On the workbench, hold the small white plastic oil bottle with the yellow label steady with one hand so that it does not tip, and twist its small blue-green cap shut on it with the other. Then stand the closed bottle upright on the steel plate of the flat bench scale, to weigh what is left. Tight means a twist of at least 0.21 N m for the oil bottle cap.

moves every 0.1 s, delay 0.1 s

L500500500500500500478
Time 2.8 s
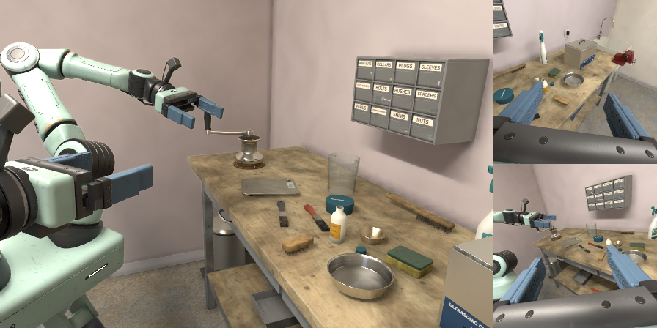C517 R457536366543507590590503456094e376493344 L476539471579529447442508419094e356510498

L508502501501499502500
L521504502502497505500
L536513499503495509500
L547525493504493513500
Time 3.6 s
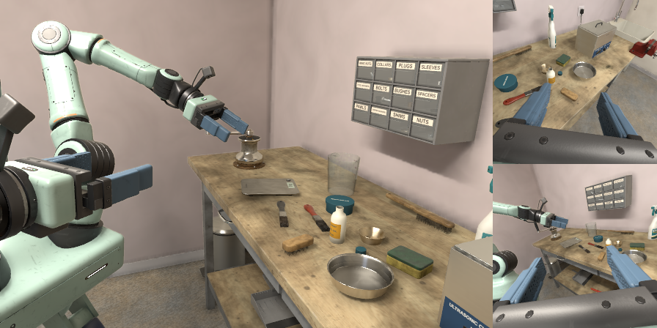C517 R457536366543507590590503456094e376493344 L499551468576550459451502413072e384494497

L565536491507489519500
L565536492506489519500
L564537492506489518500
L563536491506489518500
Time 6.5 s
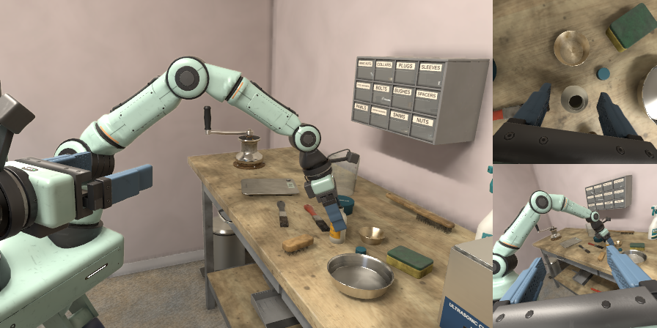C517 R457536366543507590590503456094e376493344 L558602461542591493483500402069e467514464

hold
L500500500500500500496
L500498501
L500487501e496495496
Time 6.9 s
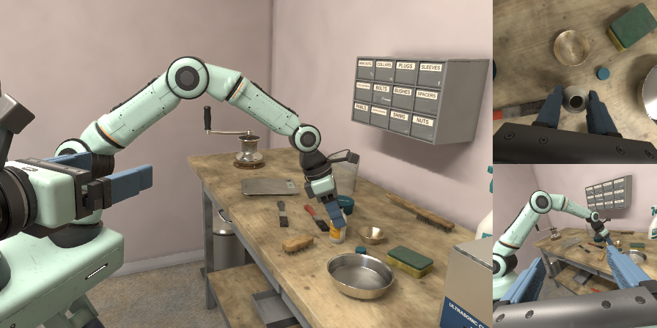C517 R457536366543507590590503457094e376493344 L558603461542591493483500402038e467514464

L500475500e492491495
L501464500e490488495
L500463499
L500472500
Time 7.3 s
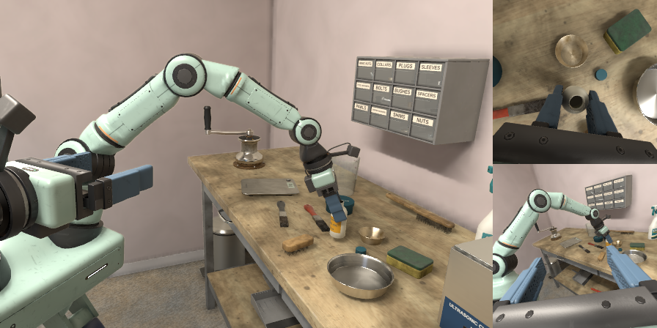C517 R457536366543507590590503457094e376493344 L558595461542591493483500402038e465511462

hold
L500494500
hold
hold
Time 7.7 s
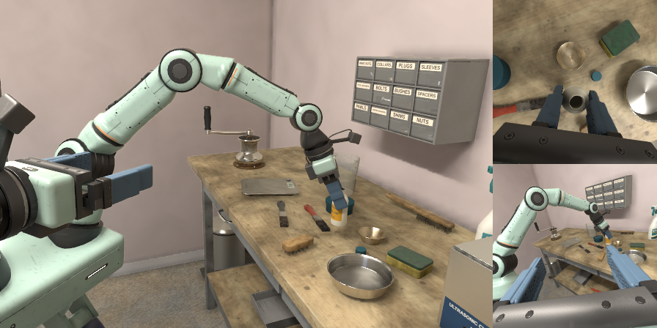C517 R457536366543507590590503457094e376493344 L558590461542591493483500402038e464510462

hold
L488500501
L475500502
L457499503
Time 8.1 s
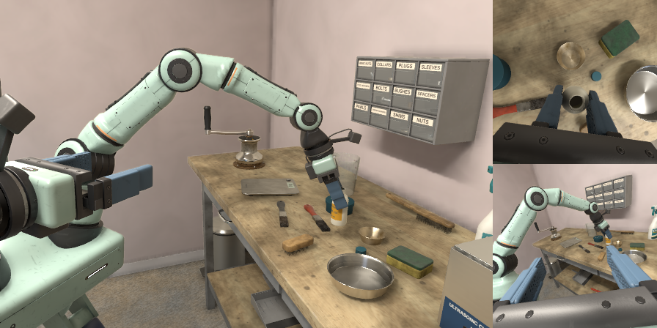C517 R458536366543507590590503457094e376493344 L557590461542591493483500402038e462508463

L444499503500499500500e461466508
L435499504e455464508
L430501504e452466509
L430506505e455471512
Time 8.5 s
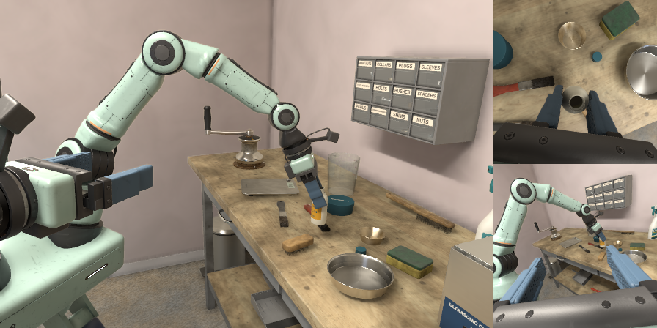C517 R457536366543507590590503457094e376493344 L540590462542590493483501401038e449497465

L434514505499499501500e461478514
L447525504e478488507
L463532502e495497500
L480532501
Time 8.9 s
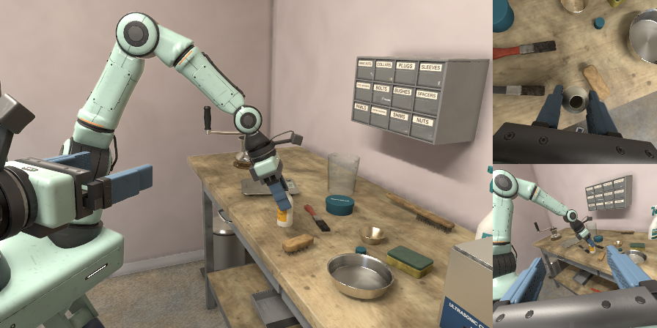C517 R457536366543507590590503457094e376493344 L521594463542590493484500401038e440492468

L491526501
L497517501
hold
hold
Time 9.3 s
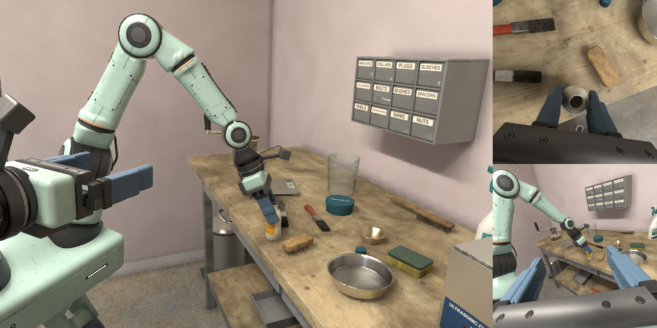C517 R457536366543507590590503456094e376493344 L517602463542591493484500401038e443493467

hold
hold
R504506509500501500473 L500500500500500500530
R510512519499503501500 L500499500
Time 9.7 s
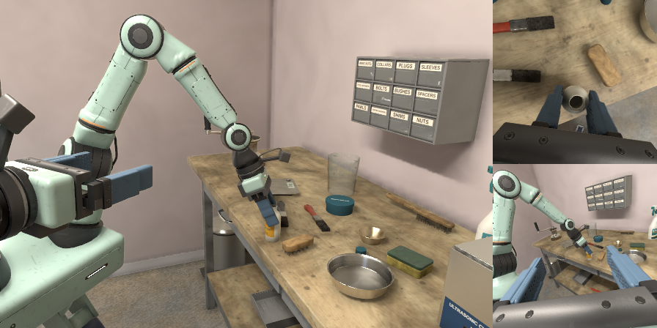C517 R457536366543507590590503456094e376493344 L517602463542591493484500401038e443493467

R517521534498505501500 L500494500
R523527544498506501500 L500487500
R526532552498507501500 L501478500e486493493
R528534555497508502500 L504471499
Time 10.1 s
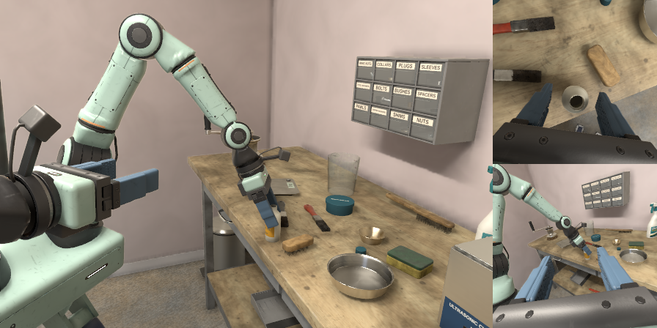C517 R463543376547508588588503452067e378493344 L517600463542591493484500401068e441492467

R528535556497508502500 L511467496
R528535556497508502500 L519465493500501500500e493496481
R528536556497508502500 L528472491500503500500e505502479
R529536556497509502500 L536480488500505500478e516508479
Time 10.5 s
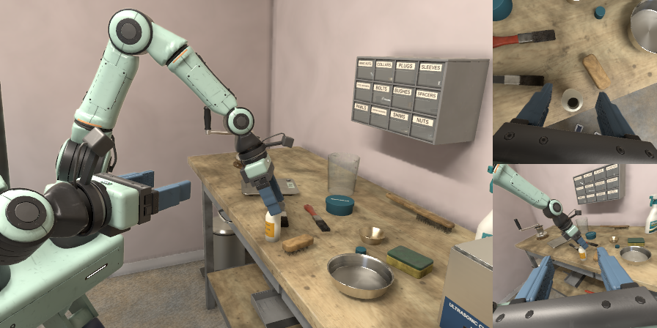C517 R471553393554511583584503445067e386496344 L521590462542591493484500401068e438491462

R529536556497509502500 L541491486500507500500
R528536557497509502500 L544498486500507499500
R528536557497508502500 L544503485500507499500
R528537557497508502500 L544505485500507499500
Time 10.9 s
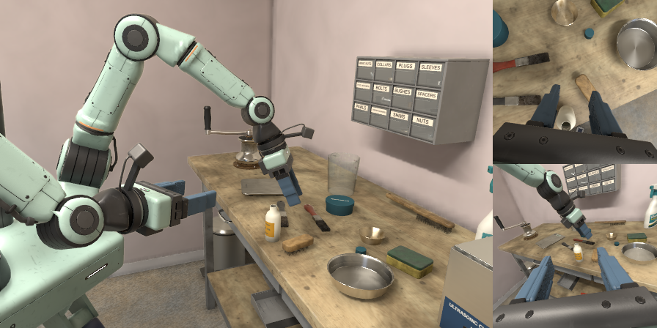C517 R480564411561514578578503438067e400501344 L533587458541591490477500403046e447496456

R528537557497508502500 L544506485500507499500
R529537557497509502500 L544508485500507499500
R529537556497509502500 L543511485500508499500
R530538555496509502500 L542515485499508499500
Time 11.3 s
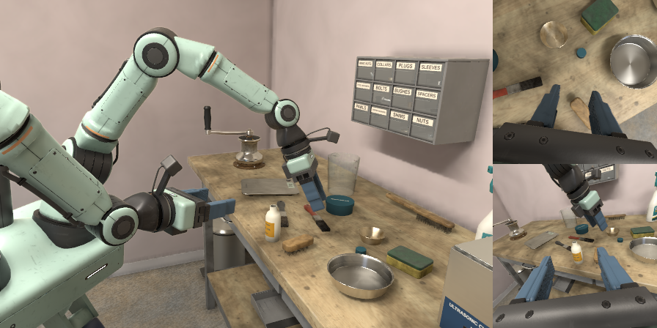C517 R488575429567518572573503432067e417509352 L547589454541590488470500405046e457504452

R532539552496509502500 L539520486499507500500
R533540550497509502500 L534524487499506500500
R535541545497508501500 L528526489500506499500
R534541540497508501500 L522526490500506499500
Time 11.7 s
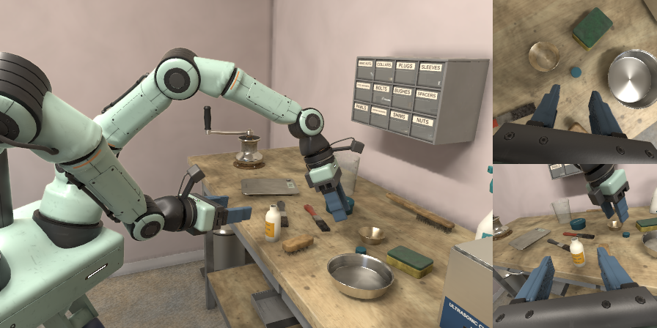C517 R497587445573522565567502425067e431518368 L559595449540590484463500407046e467516450

R531538531498507501500e523524559 L516524492500505499500
R527532523498506501500e509510571 L512521495
R519520513e500500562 L507515496
L504508499500501499500
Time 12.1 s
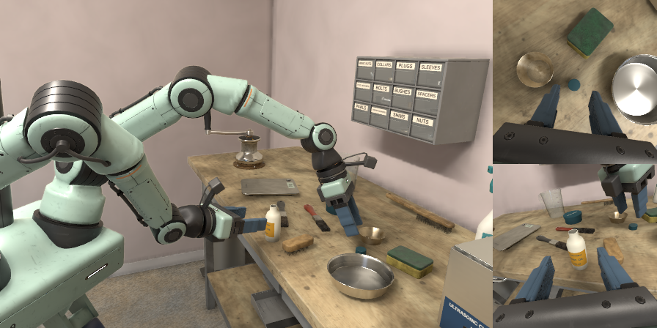C517 R506599455576525560561501421067e436523387 L564602447539590482458500409046e472523450

hold
hold
L500500500
hold
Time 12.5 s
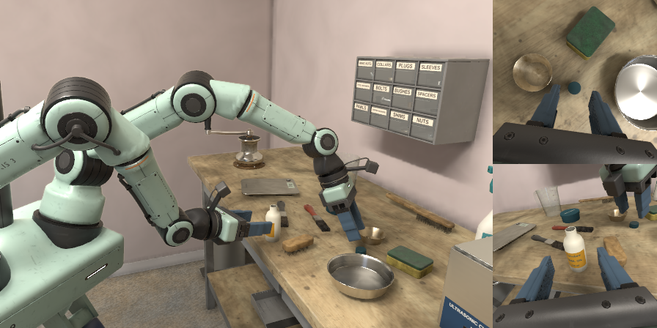C517 R508600456577525559560500420067e436523391 L565604447540590482458500409046e472523450

R502500501 L500501500
R508503506 L503507498
R515507511e506512513 L506514496
R522511517e507518520 L509521495
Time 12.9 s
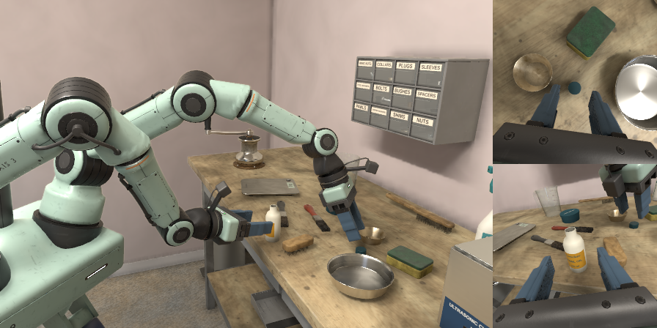C517 R509600457577524559560500420067e436524392 L565604447540590482458500409046e473525450

R526514519e508521524 L510524494
R525512518e507521522 L509523495
R520510515 L507518496
R512506509500501499500 L505512498
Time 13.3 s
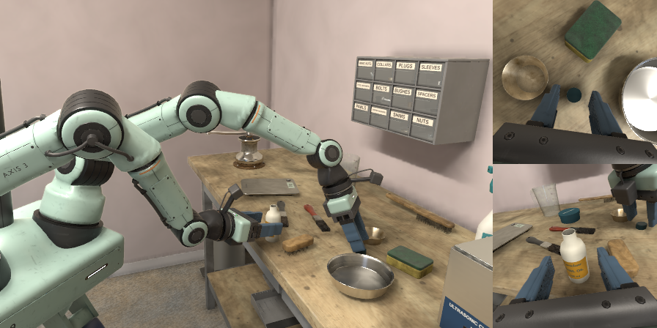C517 R516604463577525559560500420067e438530399 L568611445540590482458500409046e476531449

R506503505 L503506499
R502501502
R501500501500500500467 L500500499499500501476
R500500500
